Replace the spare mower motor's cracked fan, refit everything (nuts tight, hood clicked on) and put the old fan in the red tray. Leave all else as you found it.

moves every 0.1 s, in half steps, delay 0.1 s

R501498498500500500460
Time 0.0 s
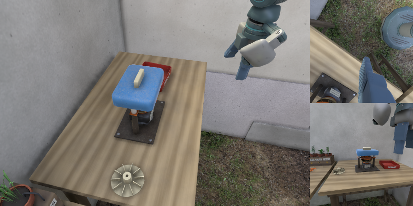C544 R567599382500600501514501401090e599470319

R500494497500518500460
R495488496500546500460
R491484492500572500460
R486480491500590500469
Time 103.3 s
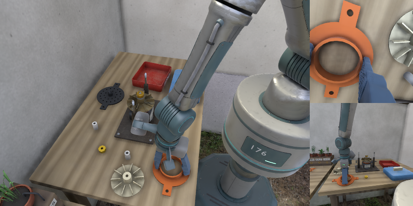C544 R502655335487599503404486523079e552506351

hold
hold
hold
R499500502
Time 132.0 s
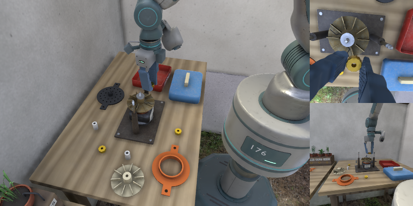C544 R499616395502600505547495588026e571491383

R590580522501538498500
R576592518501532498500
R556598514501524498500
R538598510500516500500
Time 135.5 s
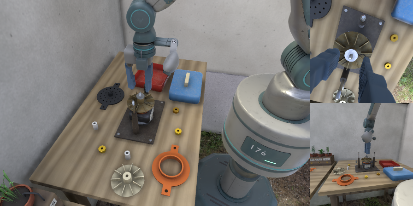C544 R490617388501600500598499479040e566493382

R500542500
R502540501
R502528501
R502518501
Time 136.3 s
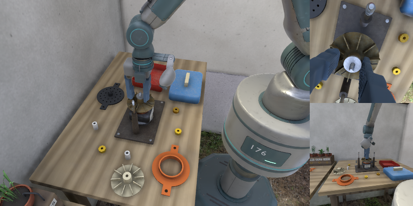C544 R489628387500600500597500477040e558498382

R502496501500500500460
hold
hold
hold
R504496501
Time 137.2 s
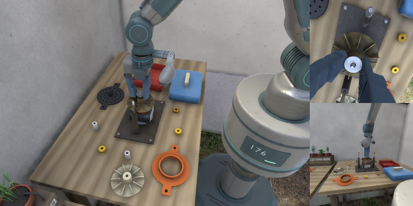C544 R489626387500600500597500477028e561496382

R510434523
R513450544
R516478567
R518500576
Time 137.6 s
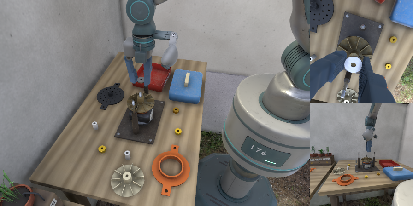C544 R490612391500600500597500477028e568492383

R516512562
R511512540
R508506519
hold
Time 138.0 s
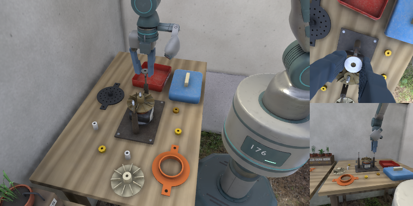C544 R493613405500600500597500477028e568492388

hold
hold
R503508500
R502518501
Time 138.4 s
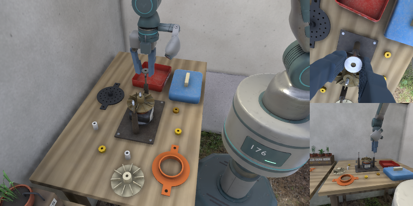C544 R493613406500600500597500477028e569492388

R502528501
R502536501
R503548500
R503552500
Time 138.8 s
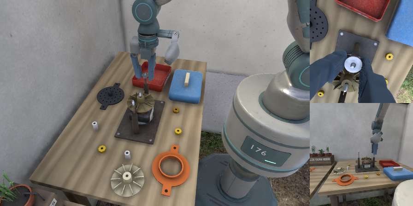C544 R493620406500600500597500477028e565494389

R503542500
R503526500
R503510500
hold
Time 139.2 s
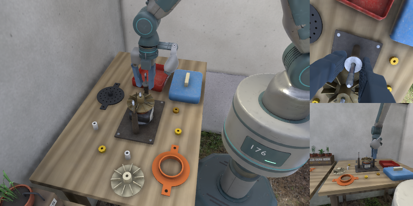C544 R493629406500600500597500477028e560498390

hold
R503502500500500500512
hold
hold
hold
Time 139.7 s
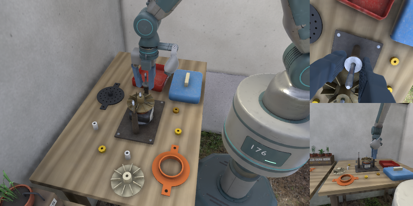C544 R493629406500600500597500477029e560498390

hold
hold
R504494501
R506492499
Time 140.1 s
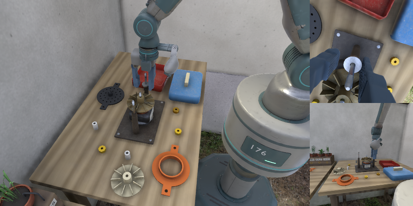C544 R493630406500600500597500477040e559498390

R506482499
R504466501
R503440497500506500500
R499414489498516499500
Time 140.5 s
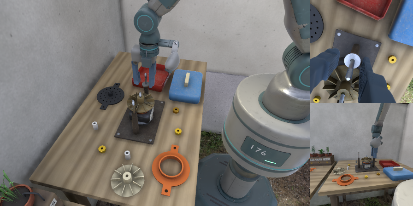C544 R494625406500600500597500477040e562496390

R494406472498536496500
R488416452497564495500
R480450435495584493500
R477492427493592492500
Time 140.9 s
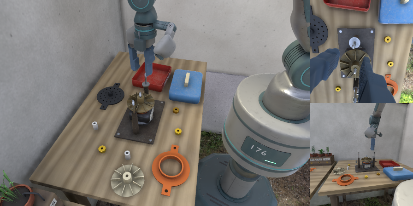C544 R491607398502600498583497444040e570492386

R479540434495584493500
R486574450495564496500
R495584471496540499500
R499570489
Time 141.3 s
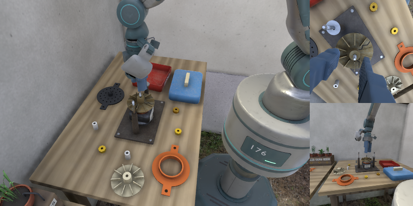C544 R487617385504600493540492409040e562495383

R503548497499504502500
R504530501
R503516503
R502510504
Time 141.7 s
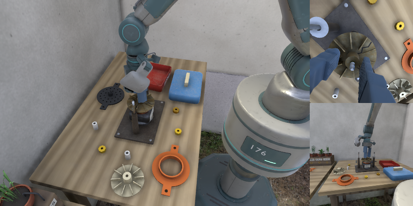C544 R487627385504600492536491407040e556499383

R500504503
R500500503
hold
hold
hold
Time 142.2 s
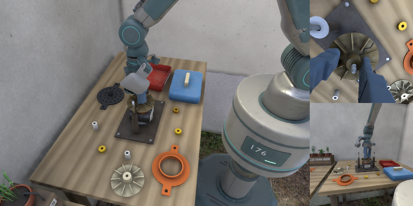C544 R486629385503600492537491407040e555500383

R503496500499500502460
hold
R504498501500500500500
hold
hold
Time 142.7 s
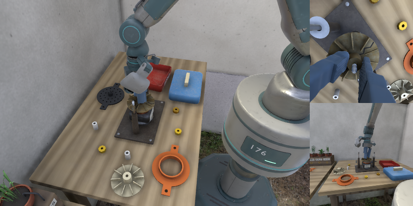C544 R486628385503600492537491407024e555500383

hold
R504488498
R504470498
R506450499
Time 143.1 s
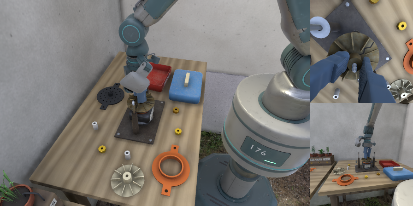C544 R486627385503600492537491407024e556500383

R506438499
R504430501
R505424504
R506418521500498500500
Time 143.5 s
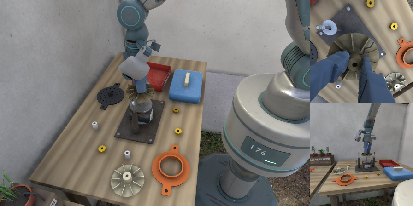C544 R487614385503600492537491407024e562496383

R509416546500496500500
R513432573500496500500
R516460595500494500500
R518490608500492500500
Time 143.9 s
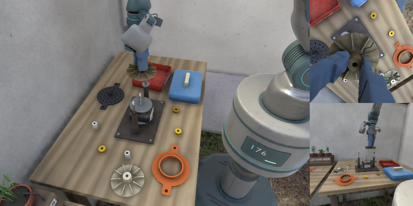C544 R488599397503600492539491408024e570491385

R520512612501492498500
R520530609501492498500
R520540606502492501500
R519548603502492501500
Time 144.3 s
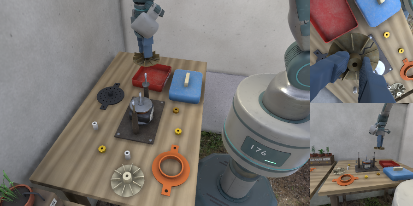C544 R492601418504600491544490411024e569493394

R519556600503492500500
R516566595503494500500
R515572587502494501500
R514578575502494501500
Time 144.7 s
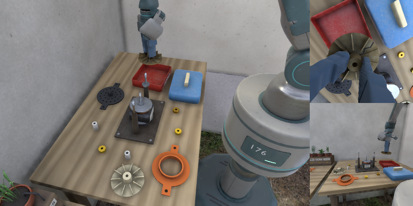C544 R496616442505600491549490414024e563499406

R512584558
R507576536503498500500
R503554515
R502530501502498501500
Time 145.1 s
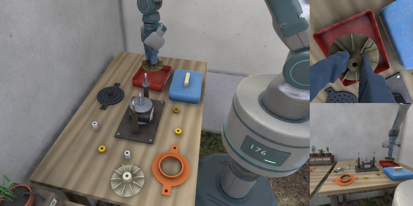C544 R498633454505600492552490415024e557508416

R501510498
hold
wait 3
R500498497
hold
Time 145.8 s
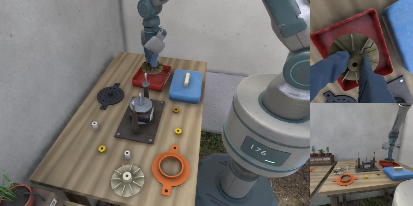C544 R498635454505600492552491415024e555510417

hold
hold
R503518500
R501540498
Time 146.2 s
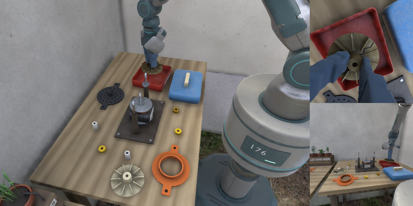C544 R497636453505600492552491415024e555510417

R501552498
R501548498
R503538497
R503526497
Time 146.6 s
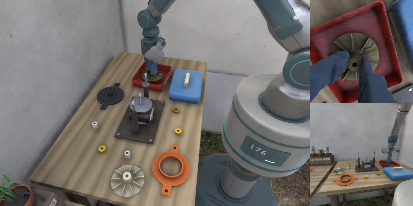C544 R497647453505600492552491415024e551515420

R501514498
R501508498
hold
R503502500
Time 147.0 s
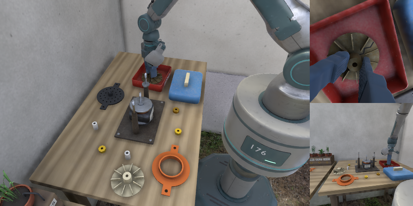C544 R497650453505600492552491415024e550517421

hold
hold
R503502500502500501514
hold
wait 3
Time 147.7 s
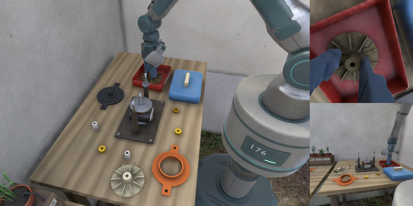C544 R497650453505600493552491415038e550517421

hold
hold
R504496495
R504484495
R503464497
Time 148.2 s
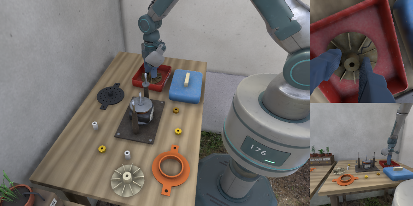C544 R497650453505600493552491415038e550517421

R503440497
R502416494
R499402479
R496396458500496500500
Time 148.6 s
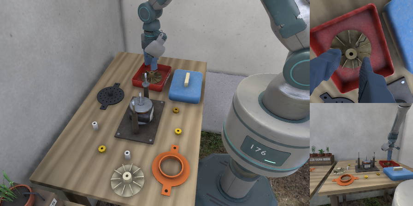C544 R498636451504600493552492415038e554510417

R493402435500494500500
R490412417498492499500
R488428403498492499500
R488442395498492499500
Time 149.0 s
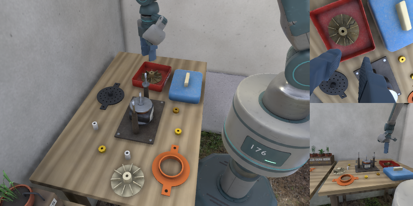C544 R495616436505600493556492418038e562500406

R487452389498490499500
R487460386500490500500
R486470383499490502500
R486478381497490500500
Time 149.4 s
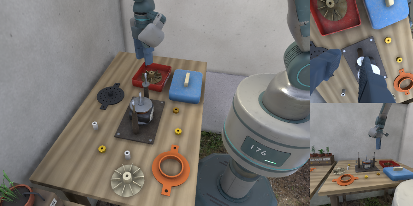C544 R492607415505600494561492421038e567494393

R486484381497490500500
R484490379497490500500
R486496381497490500500
R486502381498490499500
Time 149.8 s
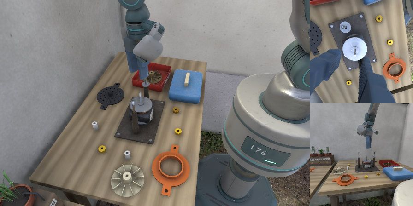C544 R488603385506600494568492427038e568492383

R486508381498490499500
R484516379497490500500
R485522382497490500500
R485530385499490502500
